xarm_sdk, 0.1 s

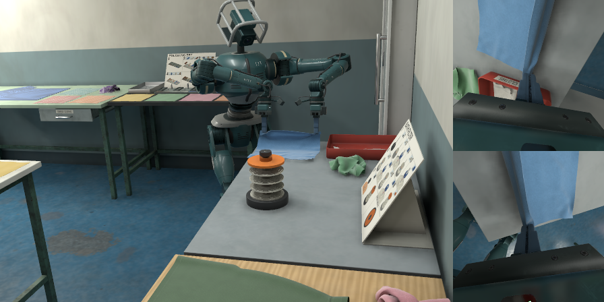R 368 -3 85, 20 -12 -97, 84 -49 23, 2. L 491 207 84, 21 -12 -97, -83 50 -24, 2. Base. Camera 2468 -714 712, -92 23 -31, 26 96 -6
right.set_servo_cartesian([367.8, -3.4, 85.2, 166.5, 0.2, 59.8])
right.set_gripper_position(16)
left.set_servo_cartesian([491.1, 206.8, 83.7, -166.1, 0.4, -121.0])
left.set_gripper_position(16)
base.move(0.0, 0.0, 0.0)

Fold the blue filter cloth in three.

right.set_servo_cartesian([350.9, 6.2, 68.3, 168.6, 0.0, 59.8])
right.set_gripper_position(21)
left.set_servo_cartesian([474.9, 217.5, 66.8, -168.2, 0.5, -121.0])
left.set_gripper_position(23)
base.move(0.0, 0.1, 0.0)
